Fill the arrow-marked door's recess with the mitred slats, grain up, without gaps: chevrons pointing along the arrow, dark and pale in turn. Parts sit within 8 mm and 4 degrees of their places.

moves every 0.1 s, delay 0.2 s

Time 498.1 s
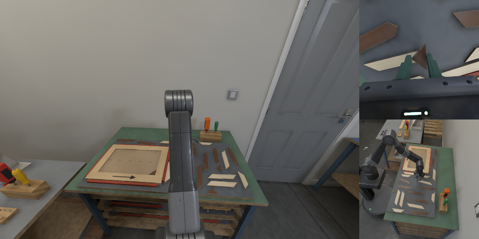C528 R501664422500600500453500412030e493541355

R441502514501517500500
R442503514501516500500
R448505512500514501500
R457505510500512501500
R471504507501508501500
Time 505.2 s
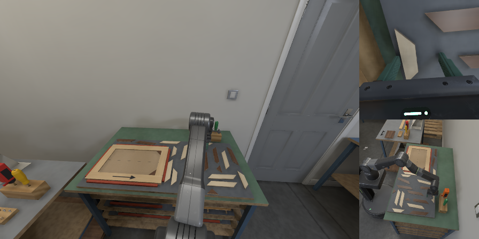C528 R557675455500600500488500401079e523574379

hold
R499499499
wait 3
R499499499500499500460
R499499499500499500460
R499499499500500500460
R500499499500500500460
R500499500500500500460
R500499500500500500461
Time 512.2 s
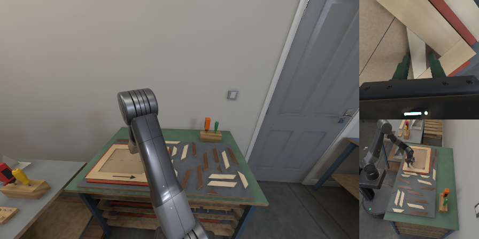C528 R453671390500600500565500424039e467536339

R522487528500488500500
R529491537500484500500
R534494543500481500500
R536497545500481500500
R535498545501481499500
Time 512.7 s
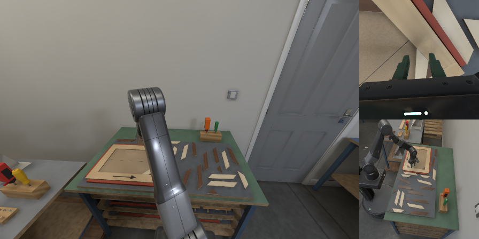C528 R464665404500600500580500440039e476537346

R535501545501480499500
R535503544500481500500
R531505539500483500500
R526505532501486500500
R518504522501490500500
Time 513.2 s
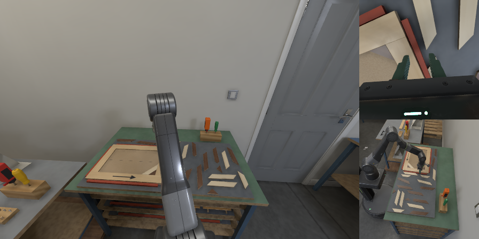C528 R483666428499600499596500471039e484547360

R511502514501493500500
R505501507
R502500501
hold
hold
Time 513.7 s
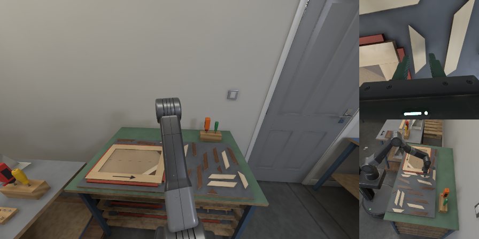C528 R490668437499600500599501485039e487551365

hold
hold
R500499499
R499499499
hold
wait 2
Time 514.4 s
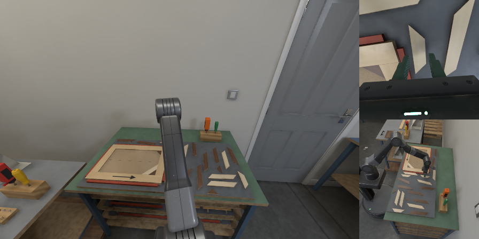C528 R490668437500600500599500485039e487551364

R501507500
R501515500
R501515500
R500510499
R500506499
R500504499
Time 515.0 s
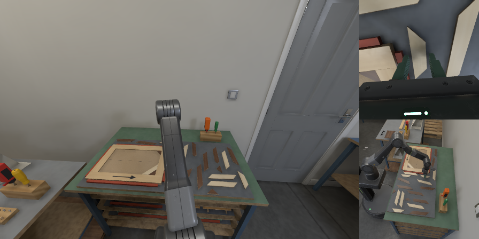C528 R490674437500600500599500485039e487554367

hold
R501500499
hold
hold
R500499499500500500461
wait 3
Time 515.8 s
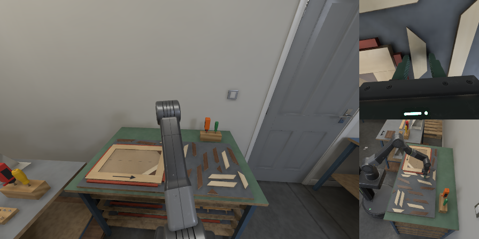C528 R490675437500600500599500485039e486555368

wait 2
R500498499
R501491499
R499483499500499500500
R492479497500494500500
R482481494500487500500
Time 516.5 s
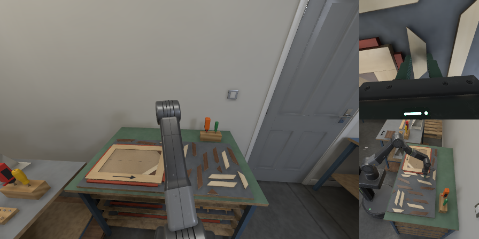C528 R490673437500600500599500485030e487553366

R470486490500480500500
R461491487500473500500
R454496486500469500500
R452501485500467500500
R456504486500469500500
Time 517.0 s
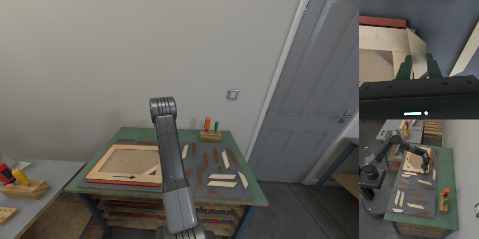C528 R473665433500600500597500526030e478549360

R464504488500474500500
R475503492500482500500
R485502495500489501500
R493500497500495501500
hold
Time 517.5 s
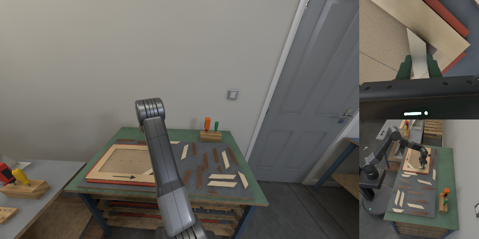C528 R455667428500600500577500563030e469550358

hold
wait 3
R502499499
hold
hold
hold
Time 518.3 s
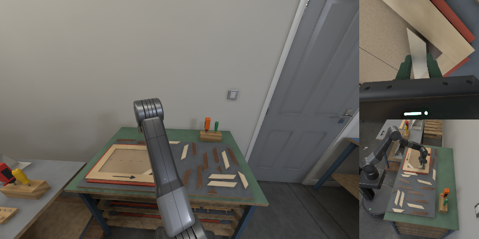C528 R455667428500600500577500564030e469550358

R501503500
R501507500
R501509499
R501508499
R502504500
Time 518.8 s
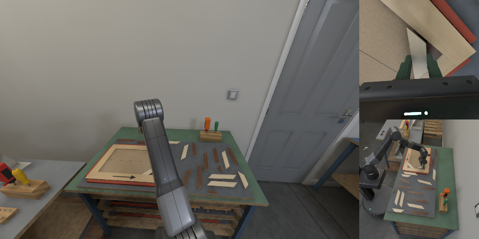C528 R455670428500600500577500564030e469551359

R503501502
R504499502
hold
hold
hold
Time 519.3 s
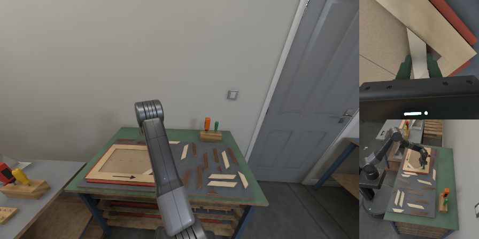C528 R456671429500600500577500564030e469552360

R501499500500500500510
R501499500500500500509
hold
hold
R501499499
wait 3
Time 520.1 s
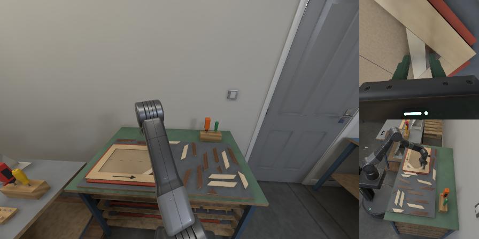C528 R456671429500600500577500564039e469552360

hold
R507493500500502500500
R515487502500504500500
R527485505500507500500
R538488507500511500500
R549490510500515500500
R556493512500517500500
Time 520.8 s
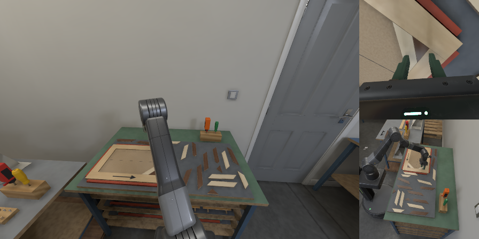C528 R467666431500600500583500556039e475549360

R559497512500517500500
R559499512500517499500
R559499512500517499500
R559499512501517500500
R559501512501518500500
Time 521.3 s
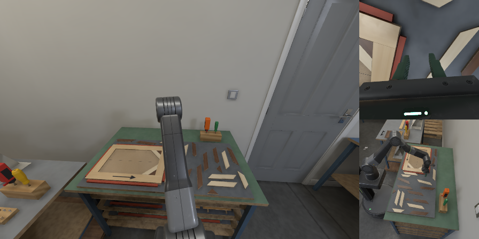C528 R501665438500600499597500524039e491550364

R557503512500517500500
R551505511500515499500
R543505509500513499500
R530504506500509500500
R519503503500505500500
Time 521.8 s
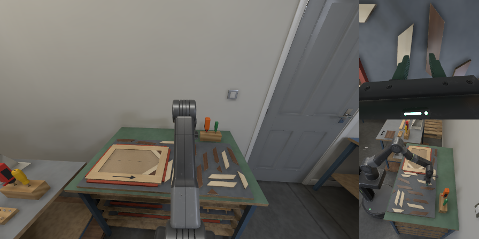C528 R526667443500600500600500497039e506556369

R508501501
R502500500501501499500
hold
hold
R500499499
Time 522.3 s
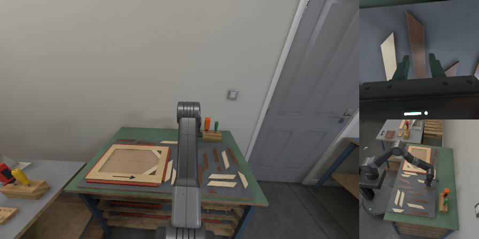C528 R531668444500600500600500492039e508557371

hold
hold
R499499499
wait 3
R500507499
R500515499
R500516500
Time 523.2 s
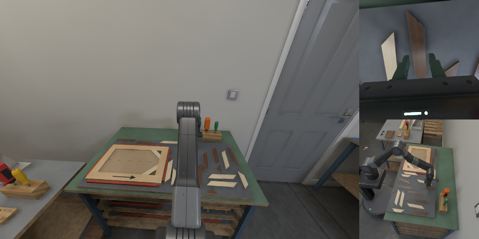C528 R531669445500600500600500492039e508558371

R500510500
R499506499
R499504499
hold
hold
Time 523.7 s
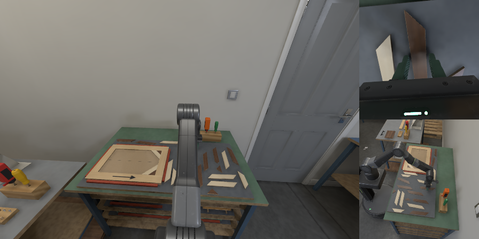C528 R531675445500600500600500492039e508561373

hold
R500499499500500500461
hold
hold
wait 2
R500499499
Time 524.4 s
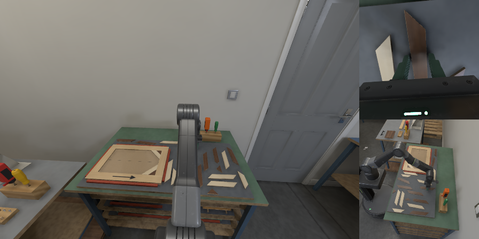C528 R531675445500600500600500492030e508561373

R500494499
R500485499
R495480497500499500500
R485479495500496500500
R470483492500492500500
R457487488500488500500
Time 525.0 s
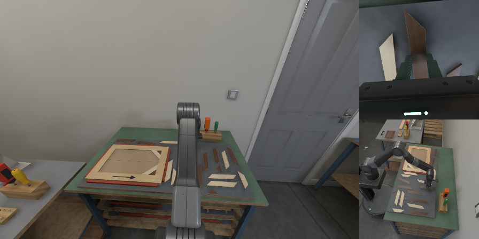C528 R529669444500600500600500494030e507556370

R447493485500486500500
R441497484500485500500
R438499483499484500500
R438499483499483501500
R439499483500483501500
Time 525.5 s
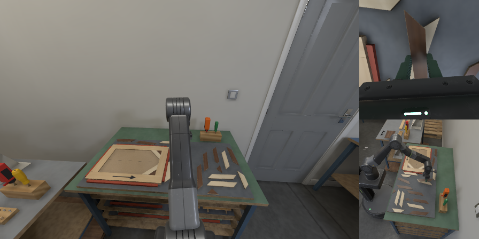C528 R500665437501600500598499521030e492549364

R439499483500483501500
R438500482500483500500
R438502483500484500500
R443504484500485501500
R451505486500487501500
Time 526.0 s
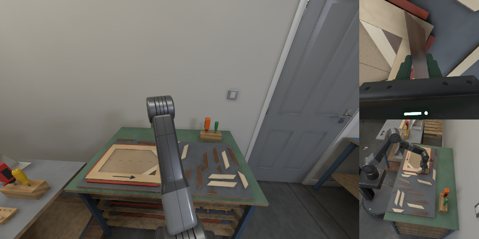C528 R466665429501600500587499550030e475548358

R462504489500490501500
R475503493500493501500
R487502496500496500500
hold
hold
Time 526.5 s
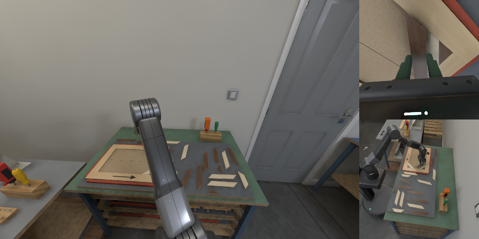C528 R448667425500600500577500564030e465549356

R501498499500500501500
hold
R501499499
R502502499
R502506499
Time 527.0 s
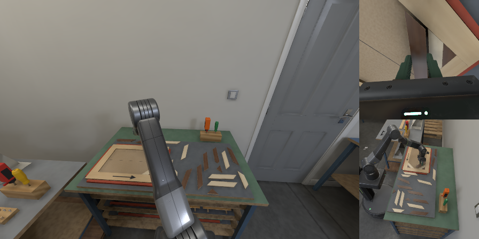C528 R447667425500600500577500564030e465549355

R501508499
R501507499
R501505500
R503502501
R503500502
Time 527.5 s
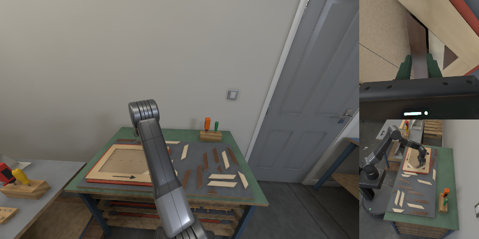C528 R448671424500600500577500564030e465551357

R503499501
R502499500
hold
hold
R501499499501500500510
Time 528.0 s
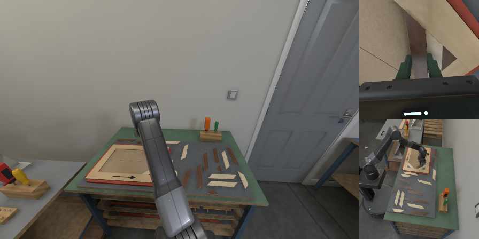C528 R449671425500600500576500564030e465552358

R501499499501500500509
R501499499500500500500
hold
hold
hold
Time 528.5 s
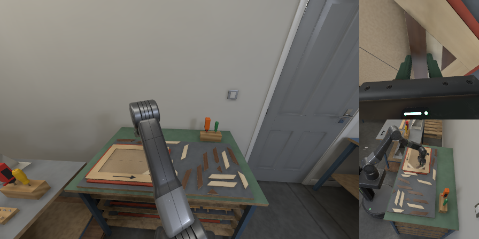C528 R449671425500600500576500564039e465551357

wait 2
R507493500500501500500
R516488500500503500500
R529485500500505500500
R541486500500508500500
R553490501500510500500
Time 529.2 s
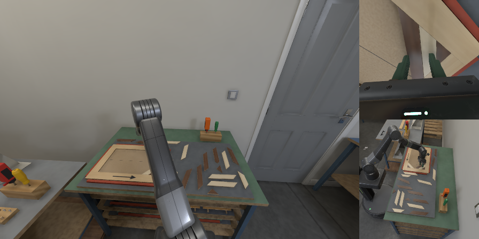C528 R455668426500600500579500561039e469548356

R561494502500511500500
R564497501500512500500
R564498501500513500500
R564499501500513499500
R564499501500512499500
